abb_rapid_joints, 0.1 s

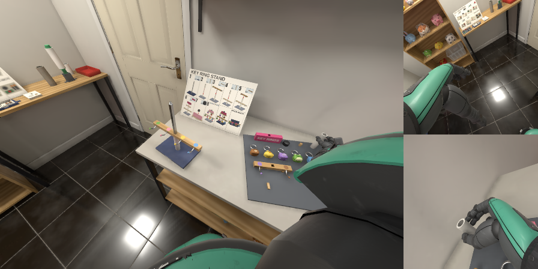R joints 57 89 -123 77 -14 -61 -116, 255 -805 886, 80 -54 -24, -56 -83 -1, 23, tips 15 25 125, 24 63 125, 6 64 125, -10 40 66, -22 39 59. L joints 81 133 -40 126 108 -82 41, 253 463 1276, 11 -17 -98, -82 -57 1, 96, tips 15 12 123, 21 -106 124, 4 -106 125, -13 -107 122, -28 -104 102. Torso joints 321. Base. Head -25 43. Camera 98 -35 1380, 63 -31 -71, -42 -91 2
T_ROB_R: MoveAbsJ [56.7,88.9,-122.8,76.9,-13.6,-61.2,-116.0], vmax, fine, tool0;
T_ROB_R: g_MoveTo 23.2;
T_ROB_R: Set_thumb [14.9,25.2,124.7];
T_ROB_R: Set_index [23.6,63.0,125.3];
T_ROB_R: Set_middle [6.4,63.8,125.2];
T_ROB_R: Set_ring [-9.8,40.2,65.7];
T_ROB_R: Set_little [-21.7,39.1,59.1];
T_ROB_L: MoveAbsJ [81.3,132.5,-40.0,125.9,108.4,-81.5,41.3], vmax, fine, tool0;
T_ROB_L: g_MoveTo 96.0;
T_ROB_L: Set_thumb [15.0,12.0,123.1];
T_ROB_L: Set_index [21.1,-105.7,124.2];
T_ROB_L: Set_middle [4.0,-106.2,125.3];
T_ROB_L: Set_ring [-12.6,-106.9,121.5];
T_ROB_L: Set_little [-28.1,-104.4,102.2];
Set_torso [321.5];
Set_base [0.0,0.0,0.0];
Set_head [-24.9,42.8];

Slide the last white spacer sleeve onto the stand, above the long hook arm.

T_ROB_R: g_MoveTo 7.2;
T_ROB_R: Set_thumb [15.4,32.7,123.2];
T_ROB_R: Set_index [23.5,61.7,125.1];
T_ROB_R: Set_middle [6.4,60.3,124.3];
T_ROB_R: Set_ring [-9.8,40.2,65.8];
T_ROB_R: Set_little [-21.5,39.1,59.1];
Set_head [-25.0,42.7];
